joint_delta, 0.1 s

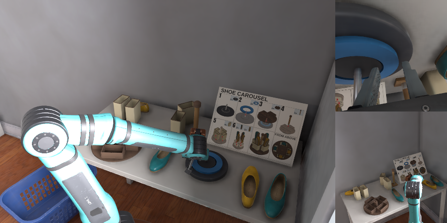R joints 55 -21 139 44 49 -82, 389 -265 53, 61 5 -79, -3 100 4, 37. Camera -599 -334 925, 83 17 -53, 20 -98 0

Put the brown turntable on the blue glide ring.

R489478477482541524500
